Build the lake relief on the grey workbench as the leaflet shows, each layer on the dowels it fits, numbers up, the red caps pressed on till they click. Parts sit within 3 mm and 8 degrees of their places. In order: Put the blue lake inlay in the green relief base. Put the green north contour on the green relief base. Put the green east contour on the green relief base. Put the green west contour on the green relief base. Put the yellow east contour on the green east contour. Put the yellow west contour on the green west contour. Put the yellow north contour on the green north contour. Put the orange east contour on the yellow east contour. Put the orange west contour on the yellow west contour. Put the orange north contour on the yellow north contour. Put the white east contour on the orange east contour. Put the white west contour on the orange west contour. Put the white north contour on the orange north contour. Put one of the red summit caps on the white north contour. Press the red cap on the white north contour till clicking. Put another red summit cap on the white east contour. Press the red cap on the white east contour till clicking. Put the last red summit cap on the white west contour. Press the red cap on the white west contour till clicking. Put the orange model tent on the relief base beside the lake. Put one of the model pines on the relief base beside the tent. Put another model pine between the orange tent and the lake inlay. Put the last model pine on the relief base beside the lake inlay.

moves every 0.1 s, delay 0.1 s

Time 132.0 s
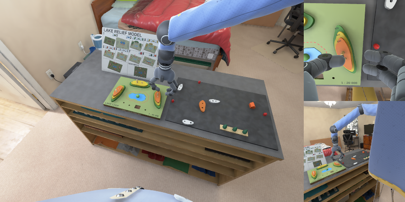C551 R519658391500600500594500466035t500470659i515528660m485528660e602515349

R555498489500498500500e543495479
R555499489499498499500
R555499489499498499500
R555500490500498499500
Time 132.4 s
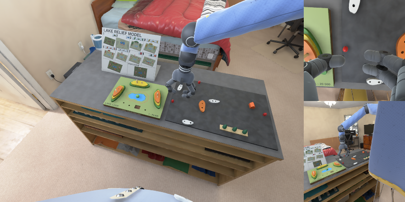C551 R540658387499600500595501468035t500470659i515528660m485528660e620512339

R555502489e549515472
R553507490500498500500e546521473
R550514490e540521475
R537516493500499499500e531526482
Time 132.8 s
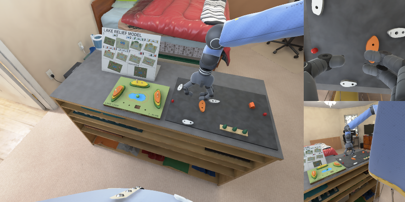C551 R566659382499600500596501471035t500470659i515528660m485528660e640516327

R519517496500499499500e520529491
R505513498e507520499
hold
hold
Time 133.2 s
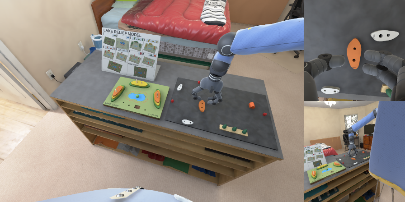C551 R576667380499600500596500473035t500470659i515528660m485528660e649525322

hold
hold
hold
hold
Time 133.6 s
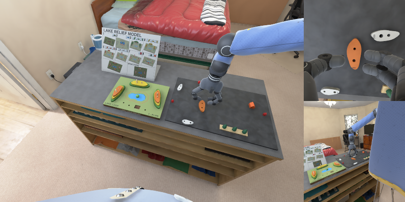C551 R577667380500600500596500473035t500470659i515528660m485528660e649525322

R497499500
hold
hold
hold
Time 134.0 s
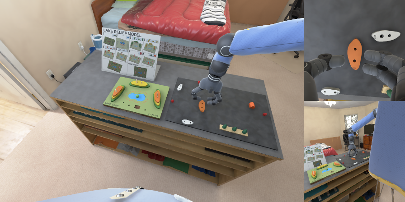C551 R576667381500600500596500473035t500470659i515528660m485528660e649525323

R499504499
R499511498
R500517498
R500518499
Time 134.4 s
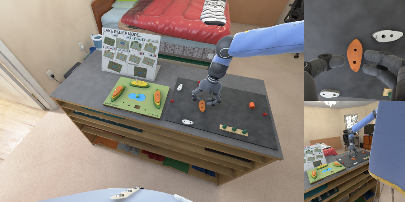C551 R576670380500600500596500473035t500470659i515528660m485528660e649527323

R499514499
R498509498
R499504499
hold
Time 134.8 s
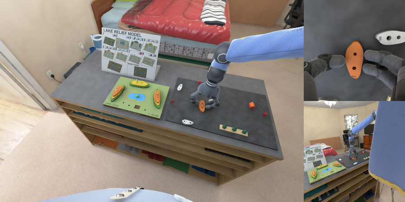C551 R576676380500600500596500473035t500470659i515528660m485528660e648531324

hold
hold
Rt500506500i500495500m500495500
hold
Rt500505500i500495500m500495500
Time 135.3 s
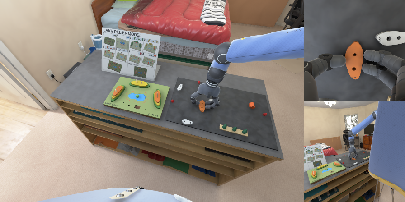C551 R577676380500600500596500473033t500471659i515527660m485527660e648531325

Rt500500499i500499500m500500499
Rt500502498i500498499m500498499
hold
R498499499t500503499i500497499
Rt500504498m500497499
Ri500496498
R499499499t500505498m500496499
Ri500495498
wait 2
R499492499
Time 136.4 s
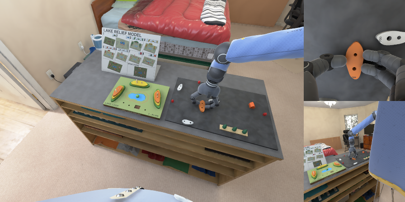C551 R576676380500600500596500473029t500473659i515525660m485525660e648531325

R498483500501501500500
R493470502501507500500
R487462503500513499500e494481501
R478461508499517499500e486481508
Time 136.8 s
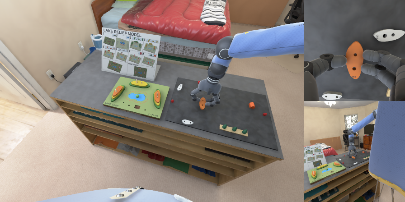C551 R575668381500600501594501466029t500473659i515525660m485525660e649528323

R468466513499519500500e480487514
R461476516499519500500e476496519
R457483517500519500500e470499523
R455490517500519500500
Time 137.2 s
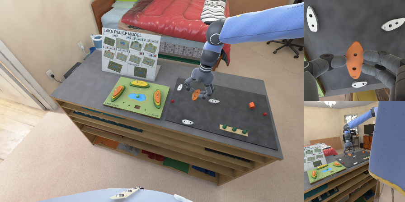C551 R562656387500600500582500442029t500473659i515525660m485525660e641522328

R455494518500519500500
R454497518500518500500
R454499518500518500500
R454499519500519500500e462510523
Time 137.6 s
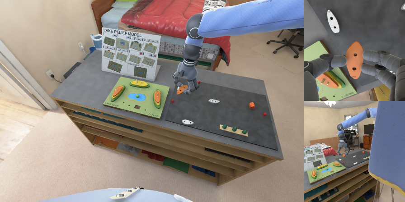C551 R543654395500600500563500422029t500473659i515525660m485525660e627524339

R454499519501519500500e460510522
R453498518501518500500e461510520
R454499518501518500500
R454499518500519500500
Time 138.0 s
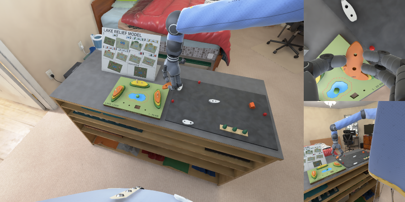C551 R527654402500600500542500409029t500473659i515525660m485525660e610527348

R454499518500519500500e454504516
R454499518501519500500e450495514
R454498518501518500500e453500512
R454500518501518500500e454513512
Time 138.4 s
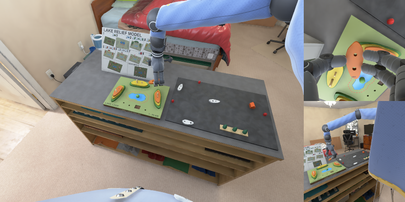C552 R505654412500600499512499401029t500473659i515525660m485525660e591528355

R455502518501519500500e454518511
R456504518501519500500e455518509
R459507516501517500500e456518507
R471510511501512500500
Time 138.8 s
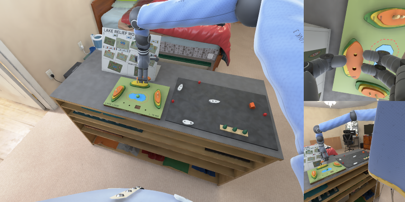C552 R487656420500600499484499401029t500473659i515525660m485525660e572534359

R485510505501506500500
R496506501
R500502499
R500499499501500501500
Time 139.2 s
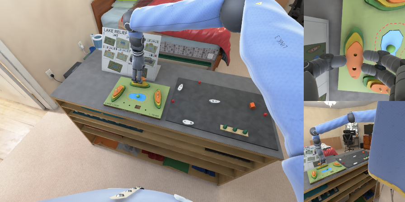C552 R482659422500600499476500403029t500473659i515525660m485525660e563538360

hold
hold
R500501499502500501500
R500504499
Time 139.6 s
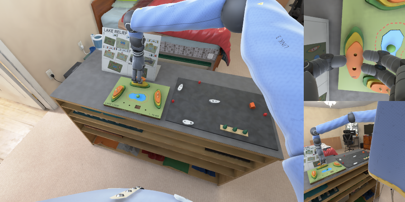C552 R482659422499600500476500403029t500473659i515525660m485525660e564538360

R501505500502499501500
R499505500501499501500
R499505499
R499506498
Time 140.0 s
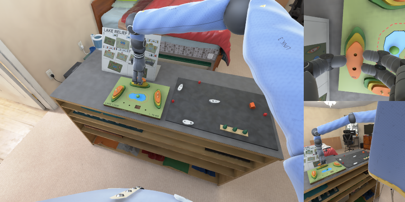C552 R482662423498600502477502403029t500473659i515525660m485525660e567540360

R499506499
R499506499
R499506499
R499507499
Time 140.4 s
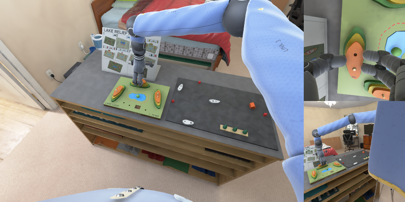C552 R482665422498600502477502403029t500473659i515525660m485525660e567542361

R499507499
R499506499
hold
hold
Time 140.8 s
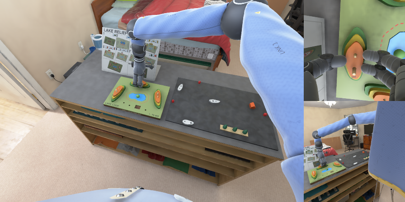C552 R482668422498600502477502403029t500473659i515525660m485525660e566544361

Rt500504498i500496499m500497499
Rt500501500i500499500m500499500
Rt500499500i500501500m500501500
Rt500498500i500502500m500503500
Rt500497500i500503500
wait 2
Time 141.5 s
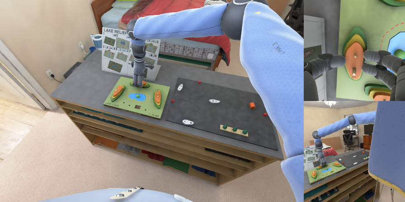C552 R482668422498600502477502403033t500471659i515527660m485527660e566544361

Rm500501500
R500497499
R502489498
R507480497
R523477492500499500500
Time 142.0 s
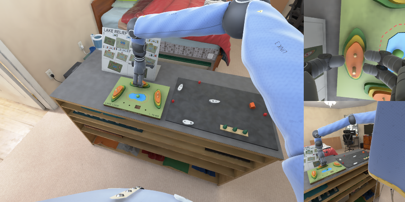C552 R483665422498600503477502403036t500470659i515528660m485528660e567543360

R541479487
R553486484499498499500e549486491
R555491483e549488489
R554496482499498499500e550493487
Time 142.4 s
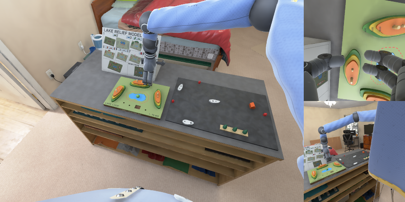C552 R497659418498600503478503402036t500470659i515528660m485528660e583536358

R554498482e548497486
R554499483499498499500e547497484
R554499483e547497482
R554499483498498500500e544496481
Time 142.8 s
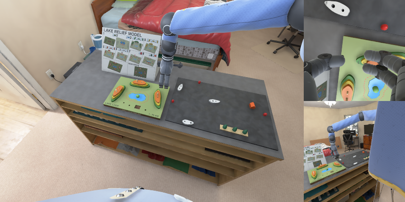C552 R523658410499600503481502402036t500470659i515528660m485528660e605533351

R554499483
R553499483499498499500
R553499483
R554499483499498499500
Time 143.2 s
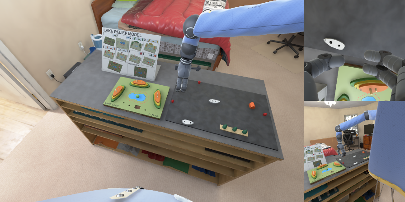C551 R546658403499600502484501401036t500470659i515528660m485528660e624531342

R554499483e541497472
R554499483500498500500e538496471
R553499483500498499500
R554501483
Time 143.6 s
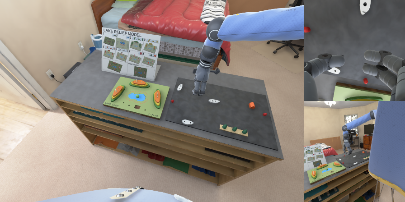C551 R569658395499600501486501401036t500470659i515528660m485528660e642529330

R553503483499499499500
R550510484499498499500e530506472
R544516486e524508477
R528518491e514510487
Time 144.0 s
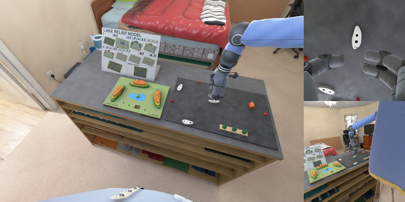C551 R591661389500600501489501401036t500470659i515528660m485528660e656530317

R512516496500499500500
R501508499
R499501499500500499500
hold
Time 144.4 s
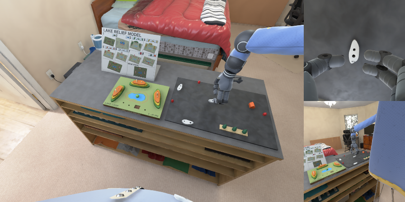C551 R597667387499600500490500401036t500470659i515528660m485528660e660533313

hold
hold
hold
R498505500t500506499i500495500m500495500
R498511500
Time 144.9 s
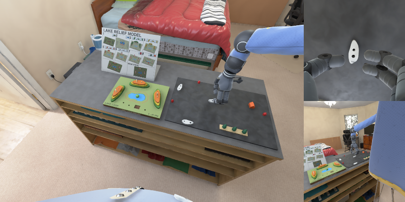C551 R597667387500600500489500401036t500470659i515528660m485528660e660533313

R498517500i500495500m500495500
R498518500t500503499i500498499m500497499
R499515500t500500501i500499500m500499500
R499509500t500501499i500497499m500497499
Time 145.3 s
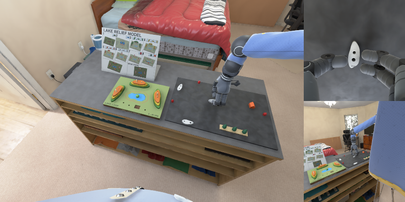C551 R596674387500600500489500401024t500476658i515523660m485523660e659537315

Rt500505497i500494498m500494498
Rt500500501i500500501m500501500
R499498499t500499501m500502501
Rt500498501i500503501m500503501
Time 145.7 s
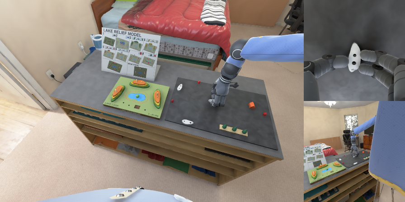C551 R596677387500600500489500401019t500478657i515520659m485520659e658539315

Rt500504500i500496500m500496500
Rt500505500m500495500
Rt500505500i500495500
Rt500500499i500499500m500500499
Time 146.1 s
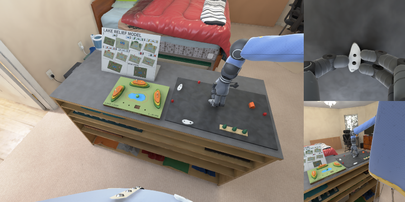C551 R596677387500600500489500401019t500478658i515520660m485520660e658539315

Rt500502498i500498498m500498498
Rt500503498
Ri500498499
Ri500497499m500497499
Rt500504498
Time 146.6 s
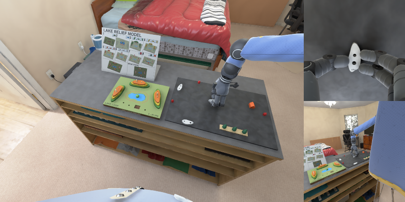C551 R596676387500600500489500401019t500479658i515520660m485520660e659539315

Rt500505498m500496499
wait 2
R499492499i500496498
R498483499500501500500
R493470499500508500500e500486498
R486462500500515500500e497482500
R475462501500518500500
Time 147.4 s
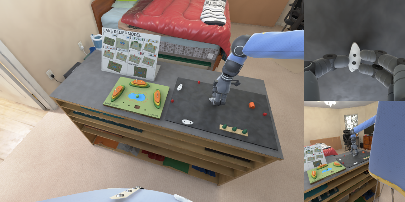C551 R596671387500600500485500401018t500479659i515520660m485520660e659536314

R467469500499519500500
R461476501499519500500
R457484502499519500500
R454490501500520500500e476500523
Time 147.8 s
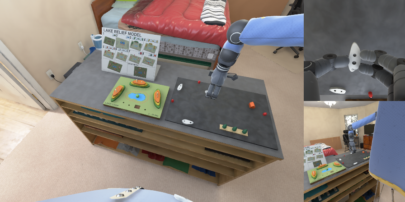C551 R583657388500600500458500409018t500479659i515520660m485520660e655530318

R454494501500520500500
R454496501500519500500
R453498501499519500500e471499524
R453498501500519500500e466489524
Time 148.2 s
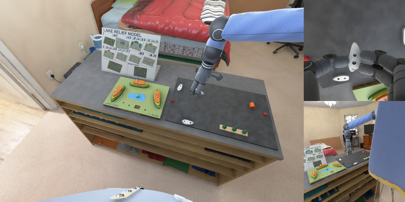C551 R565655389500600500434500425018t500479659i515520660m485520660e644531328

R453499501500519500500e467495523
R453499501500519501500e470505521
R454499501500519501500
R454499501500519501500e467507520
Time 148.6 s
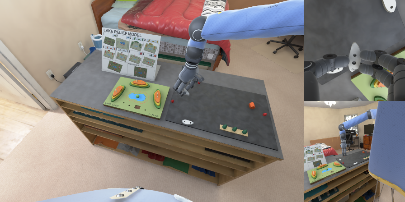C551 R545655390500600500416500446018t500479659i515520660m485520660e630529338

R453500500500519500500e461494520
R453500501500519500500e460494519
R453500501500519500500e465503517
R454503501500520501500e467513516
